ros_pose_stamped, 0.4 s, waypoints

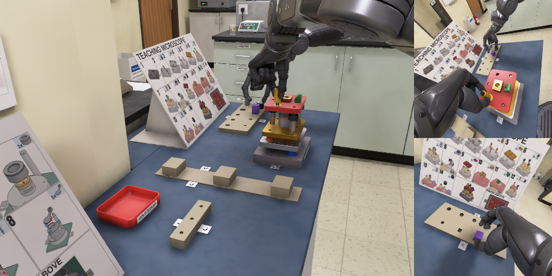R 573 -254 69, 0 31 -95, 100 0 0, 35, tips 15 21 124, 23 72 125, 6 72 125, -9 40 66, -21 38 59. L 444 40 183, -14 -12 -98, -70 71 2, 4, tips 16 -33 124, 16 -58 126, 6 -45 63, -10 -43 56, -22 -42 51. Base. Camera 265 906 439, 36 -84 -40, -92 -38 -2
right_pose: {position: {x: 0.5729, y: -0.2544, z: 0.0689}, orientation: {x: -0.700, y: -0.697, z: -0.110, w: 0.112}}
right_gripper: {position: 0.0354}
right_thumb: {thumb_x: 0.0151, thumb_y: 0.0214, thumb_z: 0.1242}
right_index: {index_x: 0.0234, index_y: 0.0718, index_z: 0.1254}
right_middle: {middle_x: 0.0064, middle_y: 0.0717, middle_z: 0.1247}
right_ring: {ring_x: -0.0092, ring_y: 0.0401, ring_z: 0.0659}
right_little: {little_x: -0.0212, little_y: 0.0385, little_z: 0.0593}
left_pose: {position: {x: 0.4440, y: 0.0400, z: 0.1829}, orientation: {x: 0.380, y: -0.921, z: 0.027, w: 0.086}}
left_gripper: {position: 0.0039}
left_thumb: {thumb_x: 0.0164, thumb_y: -0.0328, thumb_z: 0.1240}
left_index: {index_x: 0.0157, index_y: -0.0581, index_z: 0.1257}
left_middle: {middle_x: 0.0063, middle_y: -0.0454, middle_z: 0.0630}
left_ring: {ring_x: -0.0097, ring_y: -0.0431, ring_z: 0.0557}
left_little: {little_x: -0.0220, little_y: -0.0416, little_z: 0.0508}
base: {forward: 0.0000, left: 0.0000, turn_left: 0.000}

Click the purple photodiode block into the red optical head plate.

right_pose: {position: {x: 0.5743, y: -0.2544, z: 0.0420}, orientation: {x: -0.704, y: -0.693, z: -0.112, w: 0.107}}
right_gripper: {position: 0.0360}
right_thumb: {thumb_x: 0.0152, thumb_y: 0.0207, thumb_z: 0.1243}
right_index: {index_x: 0.0234, index_y: 0.0723, index_z: 0.1255}
right_middle: {middle_x: 0.0063, middle_y: 0.0724, middle_z: 0.1248}
right_ring: {ring_x: -0.0091, ring_y: 0.0402, ring_z: 0.0661}
right_little: {little_x: -0.0210, little_y: 0.0384, little_z: 0.0595}
left_pose: {position: {x: 0.4439, y: 0.0403, z: 0.1814}, orientation: {x: 0.380, y: -0.921, z: 0.026, w: 0.086}}
left_gripper: {position: 0.0000}
left_thumb: {thumb_x: 0.0170, thumb_y: -0.0441, thumb_z: 0.1212}
left_index: {index_x: 0.0174, index_y: -0.0466, index_z: 0.1217}
left_middle: {middle_x: 0.0063, middle_y: -0.0455, middle_z: 0.0631}
left_ring: {ring_x: -0.0098, ring_y: -0.0433, ring_z: 0.0555}
left_little: {little_x: -0.0217, little_y: -0.0416, little_z: 0.0508}
base: {forward: 0.0000, left: -0.0001, turn_left: 0.000}
